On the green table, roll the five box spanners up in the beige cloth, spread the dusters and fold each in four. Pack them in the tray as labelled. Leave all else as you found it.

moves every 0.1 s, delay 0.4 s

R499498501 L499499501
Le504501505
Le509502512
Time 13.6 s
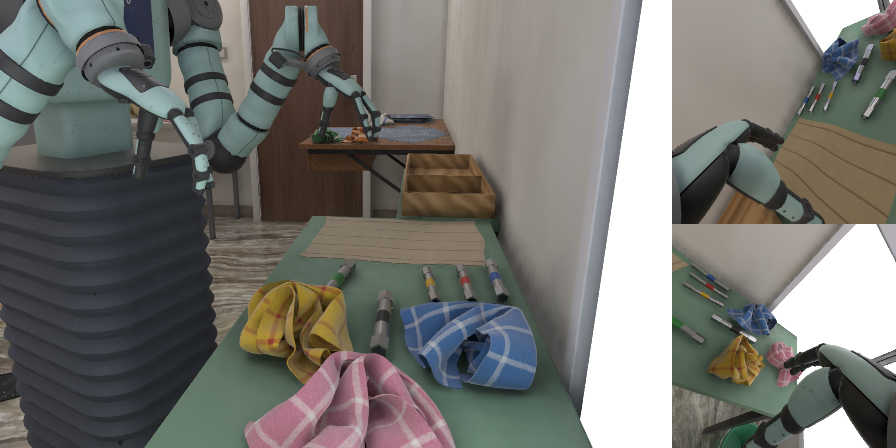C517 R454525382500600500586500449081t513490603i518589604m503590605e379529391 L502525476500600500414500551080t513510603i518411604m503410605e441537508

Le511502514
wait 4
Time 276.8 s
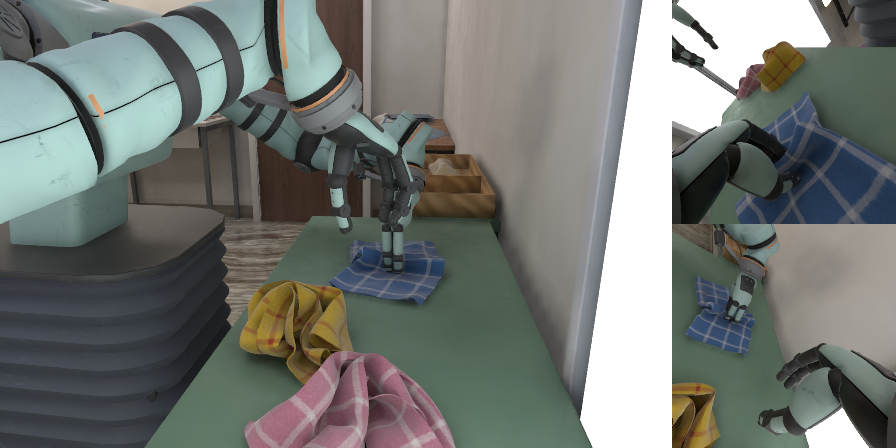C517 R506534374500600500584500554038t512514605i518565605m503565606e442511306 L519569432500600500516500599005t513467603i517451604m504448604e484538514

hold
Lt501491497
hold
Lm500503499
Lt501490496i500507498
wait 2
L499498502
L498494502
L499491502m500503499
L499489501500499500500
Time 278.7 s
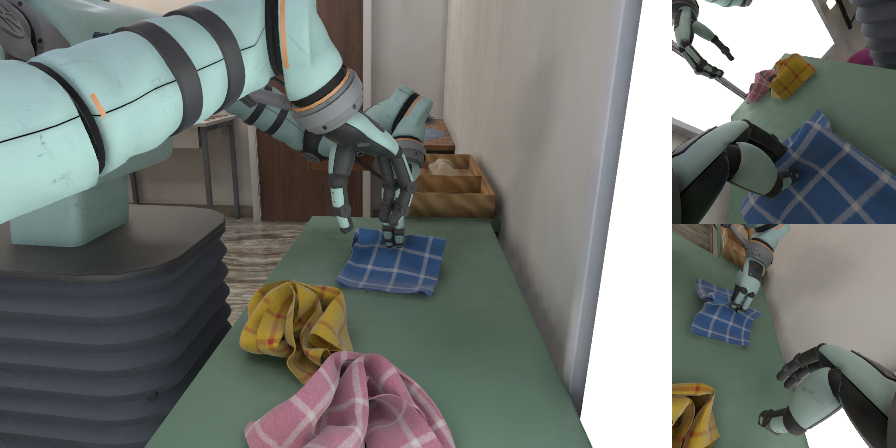C517 R506534374500600500584500554038t512514605i518565605m503565606e442511306 L519558433500600500514500599001t514465602i518452604m503451604e488531516

L501480504499492500500
L502482506500487500500e500494507
L502483508500485500500
L502483508500485500500
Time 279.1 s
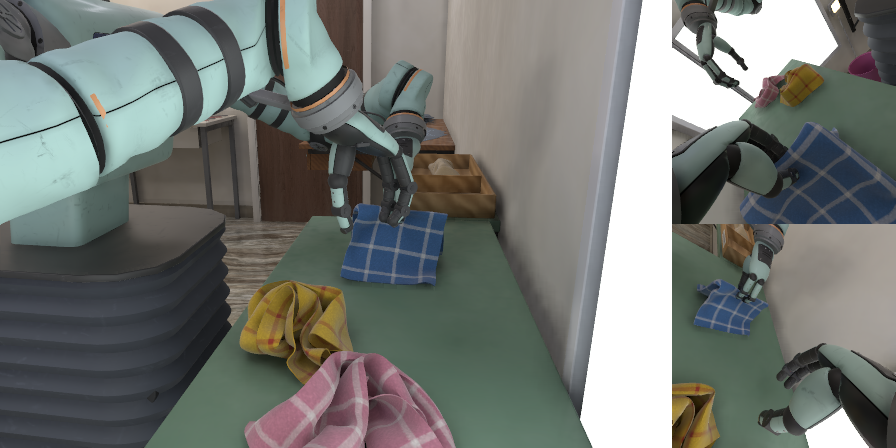C517 R506534374500600500584500554038t512514605i518565605m503565606e442511306 L519548433500600500511500599001t513465602i518452604m503451604e491525517

L502482508500485500500
L502482508500484500500
L502483508500484500500
L502484507500486500500
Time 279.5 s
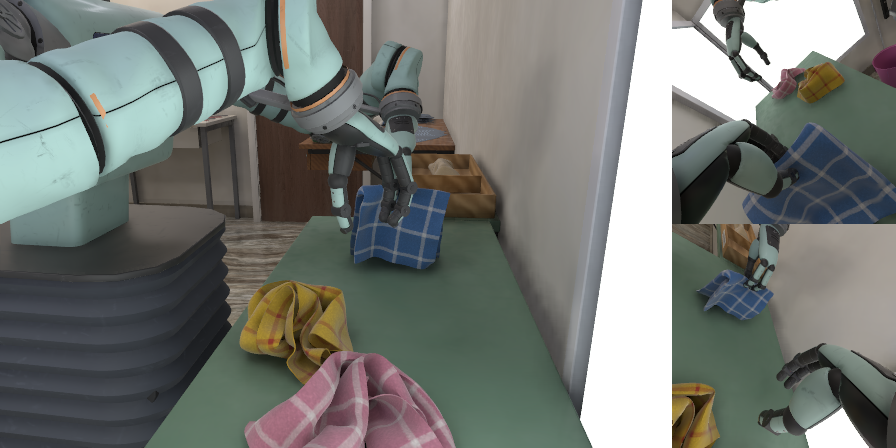C517 R506534374500600500584500554038t512514605i518565605m503565606e442511306 L520540436500600500487500599001t513465602i518452604m503451604e491521522

L501489505500491500500
hold
hold
L499499500
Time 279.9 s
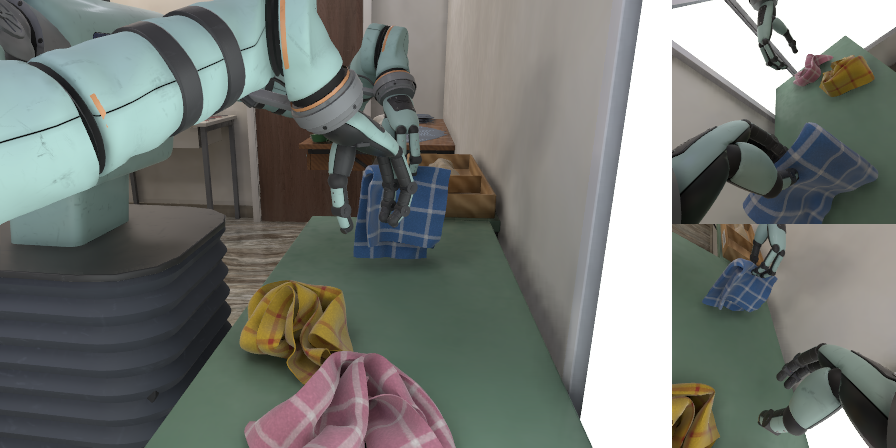C517 R506534374500600500584500554038t512514605i518565605m503565606e442511306 L521534439500600500467500594001t513465602i518452604m503451604e491516526

hold
hold
hold
hold
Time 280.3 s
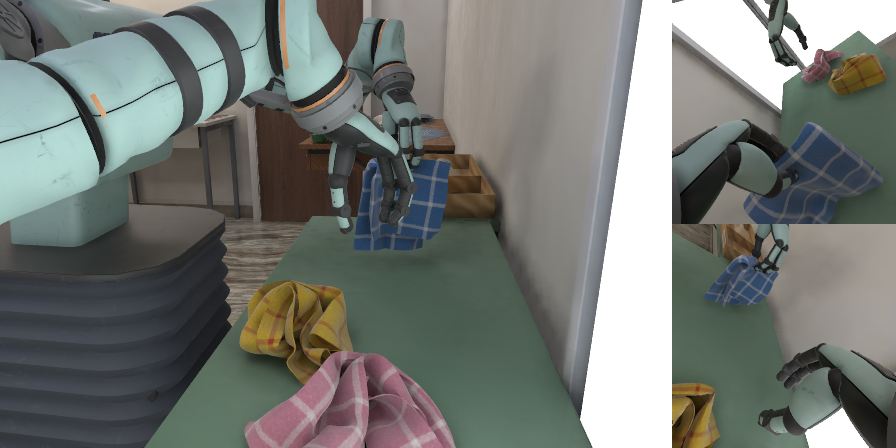C517 R506534374500600500584500554038t512514605i518565605m503565606e442511306 L522533440500600500464500593001t513465602i518452604m503451604e491515526

hold
hold
hold
hold
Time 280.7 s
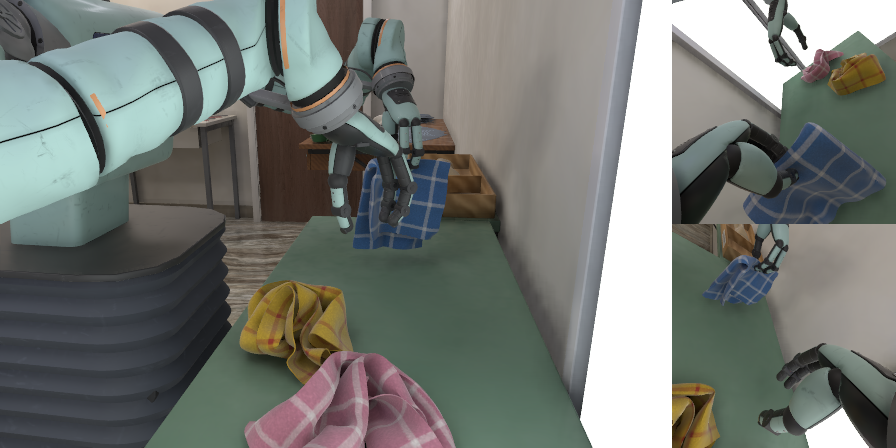C517 R506534374500600500584500554038t512514605i518565605m503565606e442511306 L522533440500600500464500593001t513465602i518452604m503451604e491515526

hold
L507499503499493499500
L515499506499486499500
L518499508499483499500
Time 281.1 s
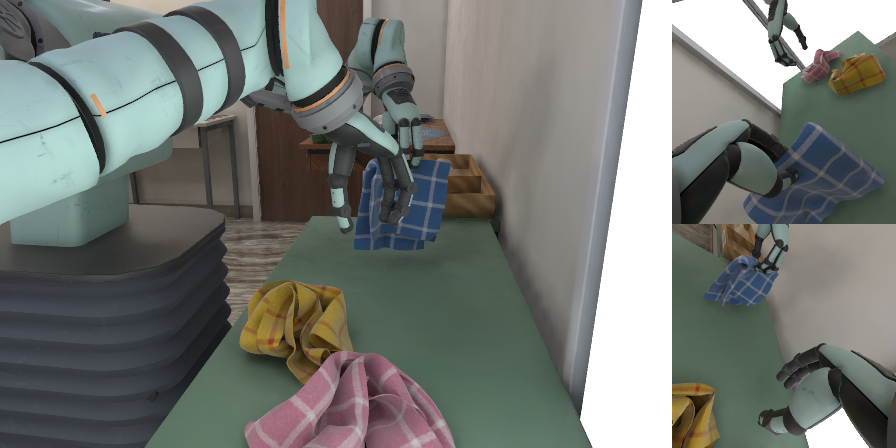C517 R506534374500600500584500554038t512514605i518565605m503565606e442511306 L522533440500600500464500593001t513465602i518452604m503451604e491515526

L518499508499483498500e499503500
L517500507499483498500
L517499507499483498500
L517499507499483498500
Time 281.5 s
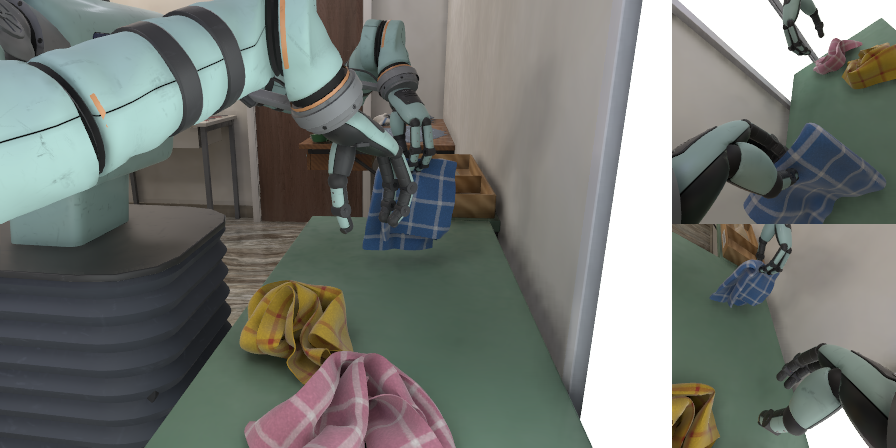C517 R506534374500600500584500554038t512514605i518565605m503565606e442511306 L527533442501600499449502586001t513465602i518452604m503451604e491514527

L517499507499483498500
L517499507499483498500
L517499507499483498500
L518500507499484498500
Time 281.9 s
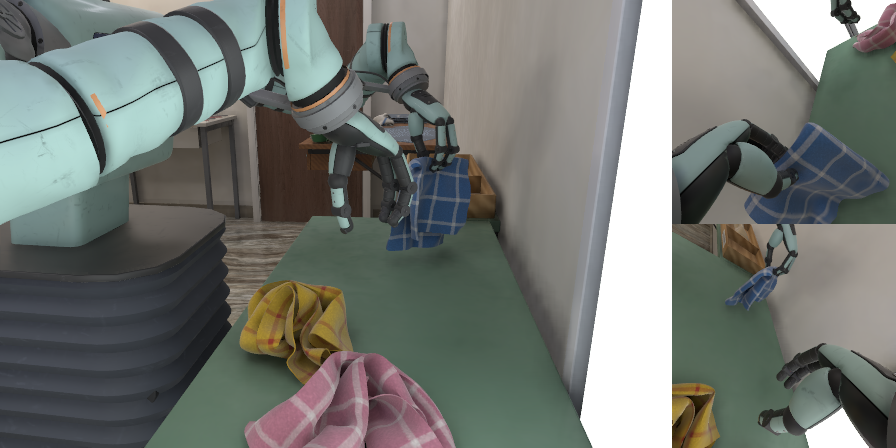C517 R506534374500600500584500554038t512514605i518565605m503565606e442511306 L537534445504600498426505567001t512465602i518452604m503451604e491515527

L517500507499484498500
L517499507499483498500
L517499507499483498500
L517499507499483498500
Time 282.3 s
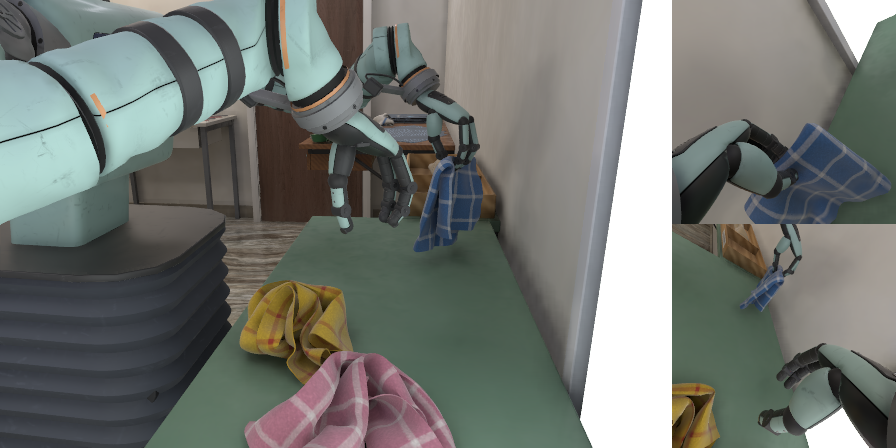C517 R506534374500600500584500554038t512514605i518565605m503565606e442511306 L544534448506600497413507549001t512465602i518452604m503451604e492514525

L515499507499484498500
L502502505499490497500
L488506503500496496500
L482506503500498495500
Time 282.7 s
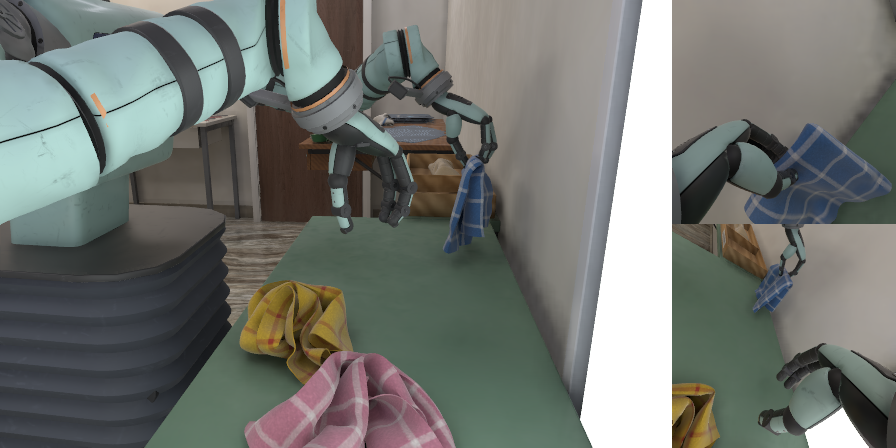C517 R506534374500600500584500554038t512514605i518565605m503565606e442511306 L554534451510600498403510521001t512465602i518452604m503451604e494514522

L481506504499497495500
L481507503499497496500
L482508503500498496500
L482508503500499496500
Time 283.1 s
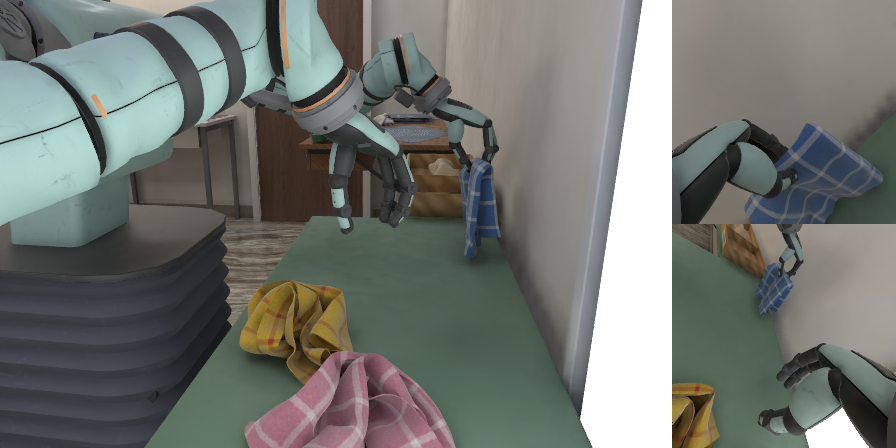C517 R506534374500600500584500554038t512514605i518565605m503565606e442511306 L550537452515599498402515514001t512465602i518452604m503451604e492517523

L482508503500499496500
L482508503500499495500
L482508503500499495500
L482509503500499496500
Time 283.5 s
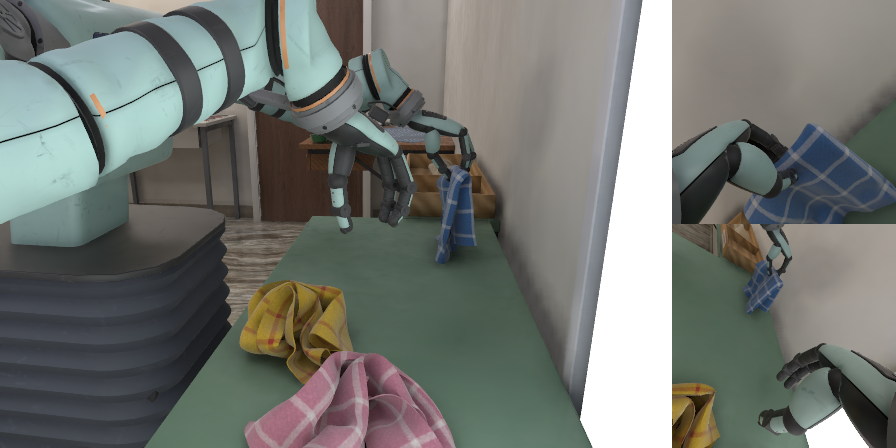C517 R506534374500600500584500554038t512514605i518565605m503565606e442511306 L543541454522598497403522510001t512465602i518452604m503451604e488521527

L482510503499500496500
L482511503499500496500
L482512503500500496500
L482513503500500496500
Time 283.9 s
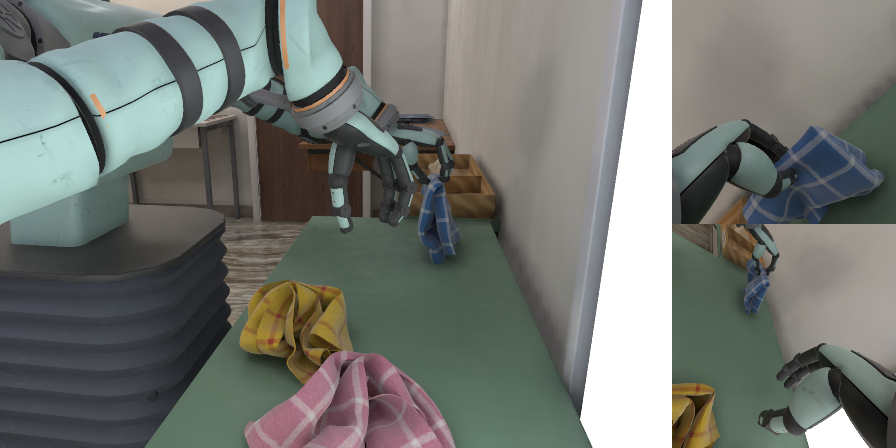C517 R506534374500600500584500554038t512514605i518565605m503565606e442511306 L534546455530595497405530509001t512465602i518452604m503451604e483526530

L482513503500500496500
L482513502500500496500
L483513502499500495500
L483513503499500495500
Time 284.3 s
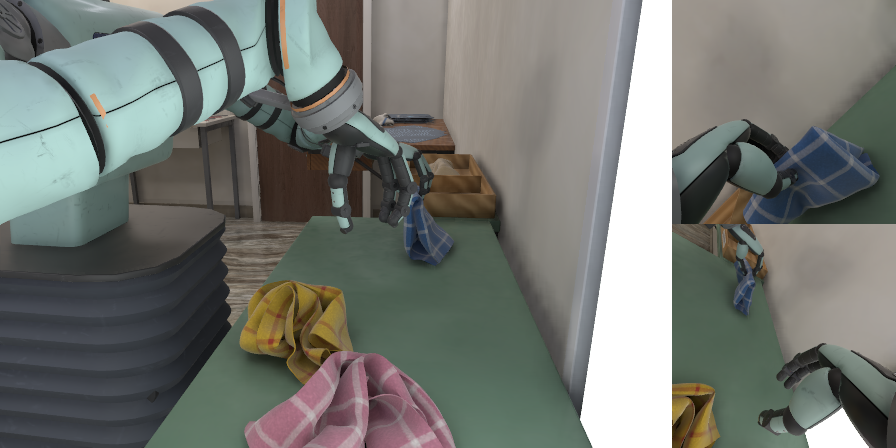C517 R506534374500600500584500554038t512514605i518565605m503565606e442511306 L528551456535594497407535509001t512465602i518452604m503451604e477531533

L482512504500500496500e488506505
L484511503500500496500e491505504
L486510502500500497500e491505503
L487508502500500497500e491505503
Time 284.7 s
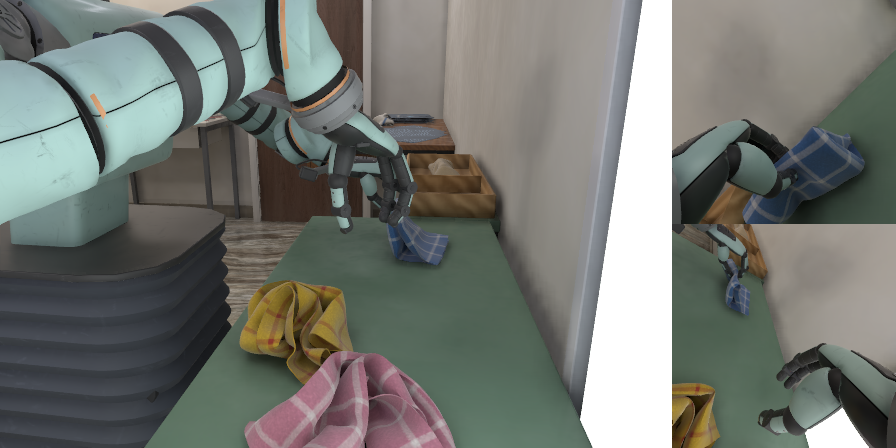C517 R506534374500600500584500554038t512514605i518565605m503565606e442511306 L520557457542591496410542508001t512465602i518452604m503451604e471536535

L487508502500500497500e491505503
L487509502500500497500e491505503
L487508503499500498500e491504503
L487506503e491504503
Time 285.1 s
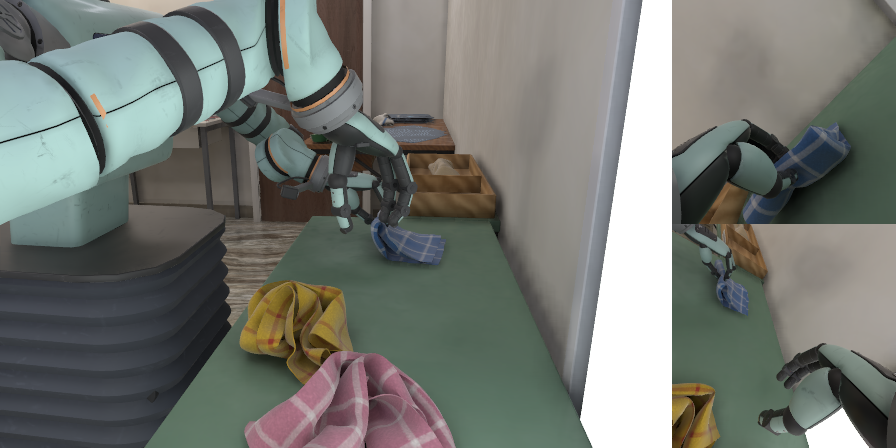C517 R506534374500600500584500554038t512514605i518565605m503565606e442511306 L514562458547588496412547508001t512465602i518452604m503451604e466538537

L487504502500500499500e492504501
L491501501e496502500
hold
hold
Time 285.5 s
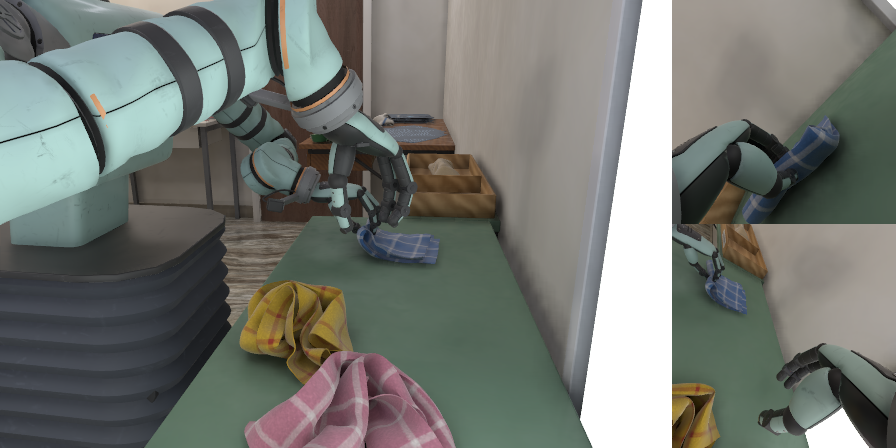C517 R506534374500600500584500554038t512514605i518565605m503565606e442511306 L508566459549587495414550508001t512465602i518452604m503451604e462540538

hold
L499498501500499503500
L498498501501499506500t502491497i499507498
L497499501501500507500t502495499i499504499m500501500
L497499500500500507500t501503501i500499500m500498501
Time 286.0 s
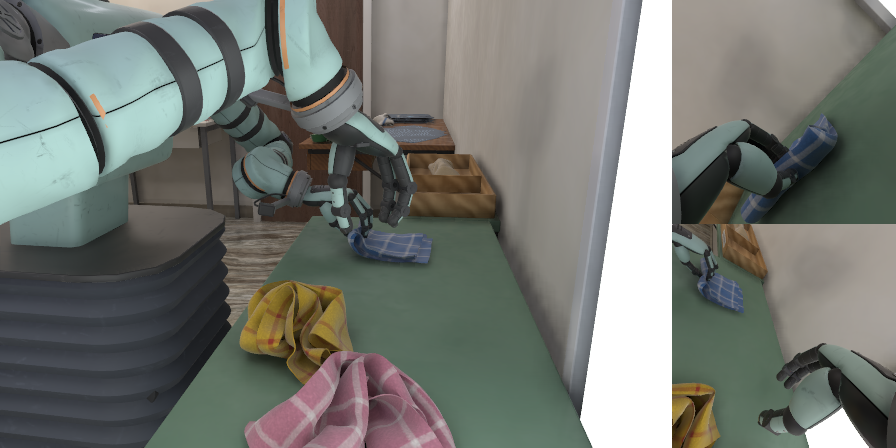C517 R506534374500600500584500554038t512514605i518565605m503565606e442511306 L507566459550587495414550508001t512465602i518452604m503451604e461541539

L497499500500500507500t501512502i500493501m500494501
L497498501501500506500t500509502i500496501m500497501
L497498501501500506500t500512501i500492500m500493500
L497499501501500507500t500503500i500498500m500498500e504497499
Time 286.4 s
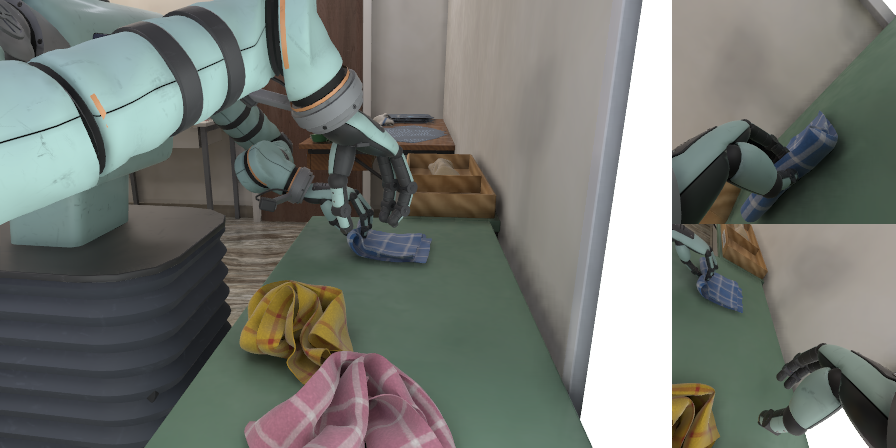C517 R506534374500600500584500554038t512514605i518565605m503565606e442511306 L506567460542591496410542508001t512465603i517452605m503450604e461541538

L497499501501501507500t500507500i500494500m500494500
L497499501500501507500t500502500i500498500m500498500
L497498501500501507500t500507500i500493500m500494500
L497498501501501508500t500502500i500498500m500499500
